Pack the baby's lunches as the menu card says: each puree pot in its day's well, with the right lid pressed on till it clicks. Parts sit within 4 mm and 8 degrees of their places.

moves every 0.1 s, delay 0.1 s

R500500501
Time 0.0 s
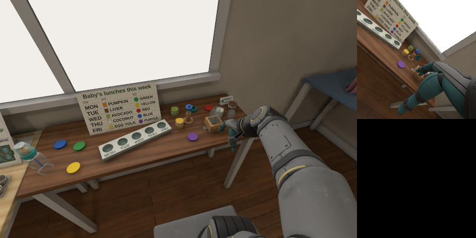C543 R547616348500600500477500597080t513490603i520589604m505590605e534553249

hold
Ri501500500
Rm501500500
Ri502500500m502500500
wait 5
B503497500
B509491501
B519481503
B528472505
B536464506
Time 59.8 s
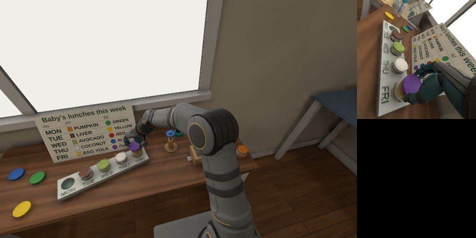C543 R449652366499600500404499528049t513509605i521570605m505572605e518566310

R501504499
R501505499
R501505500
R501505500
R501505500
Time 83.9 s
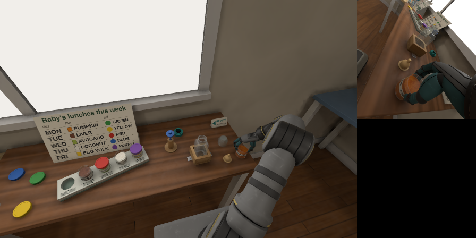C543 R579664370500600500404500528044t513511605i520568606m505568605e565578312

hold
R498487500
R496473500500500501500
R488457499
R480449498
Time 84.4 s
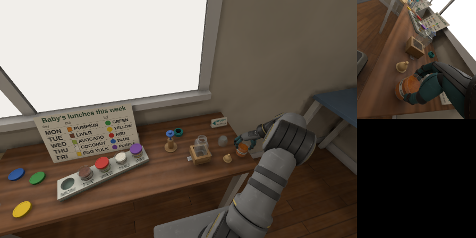C543 R579658370500600500404500528044t513511605i520567605m506568605e564576311

R470446498
R463447497
R456451496500501500500
R451456495
R447461495
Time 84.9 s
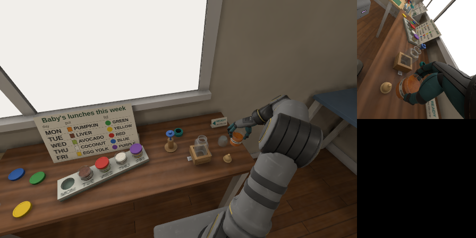C543 R564636369500600500404500528044t513511605i520567605m506568605e554563302

R445466495
R442470495
R440474495
R438478495
R437482494
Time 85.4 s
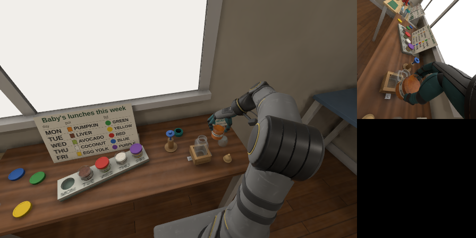C544 R539621361500600500404500529044t513511605i520567605m506568605e541553286

R437486494
R436489493500499501500
R436492493
R435495493
R435497492500499500500
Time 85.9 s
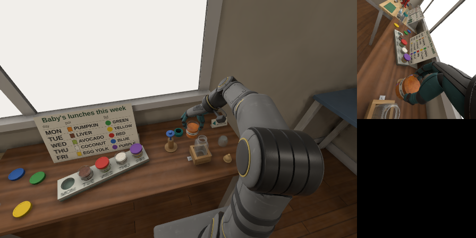C544 R511616358500600500404500529044t513511605i520567605m506568605e533550278

R435499492
R436501491
R436502490500499501500
R436504489
R436505489
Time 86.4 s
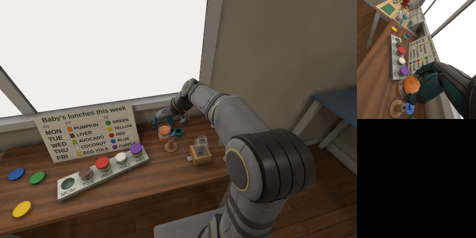C544 R483616354500600500404500527044t513511605i520567605m506568605e530550277

R437506488
R437507487
R437508486
R437509485
R438510485
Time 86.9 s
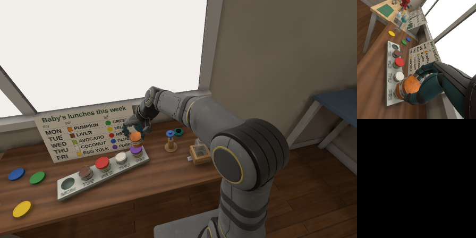C544 R455619348500600500404500527044t513511605i520567605m506568605e526551282

R438510484
R438511483
R439513482
R440514481
R440515481
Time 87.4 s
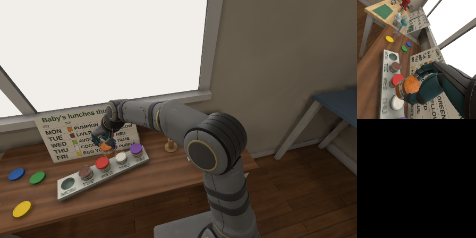C543 R428626345500600500404500526044t513511605i520567605m506568605e516557296

R441516480
R441518480t502522496m500489498
R443521479
R444524480
R447528480
